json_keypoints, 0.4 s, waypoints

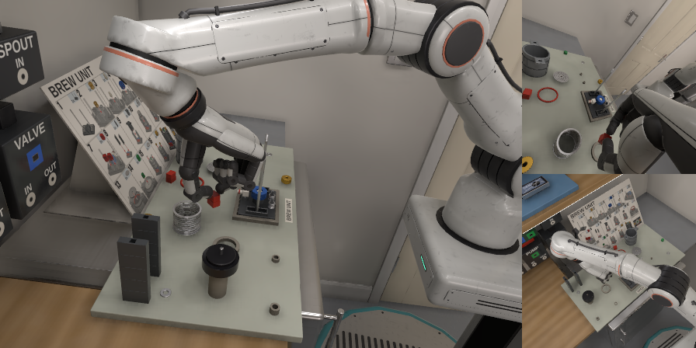R 615 189 968, 0 0 -100, -67 -74 -1, 0, tips 24 49 155, 26 80 157, 9 62 94, -14 58 84, -30 58 76. Base. Camera 497 716 1342, 7 -86 -51, -98 -15 12
{"arm": {"points": [614.4, 188.6, 1087.8, 621.6, 196.5, 967.8, 608.2, 181.6, 967.7], "thumb": [24.3, 49.4, 154.6], "index": [26.0, 79.7, 156.7], "middle": [9.2, 61.6, 94.0], "ring": [-13.8, 58.2, 84.0], "little": [-30.2, 57.9, 75.8]}, "base": [0.0, 0.0, 0.000]}

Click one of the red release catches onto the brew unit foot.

{"arm": {"points": [560.5, 117.5, 1159.6, 568.8, 122.2, 1039.6, 550.6, 113.9, 1039.7], "thumb": [25.2, 56.3, 151.6], "index": [27.0, 73.7, 153.7], "middle": [9.3, 63.9, 89.5], "ring": [-14.7, 60.8, 79.6], "little": [-30.2, 58.9, 72.8]}, "base": [0.0, -0.1, 0.000]}
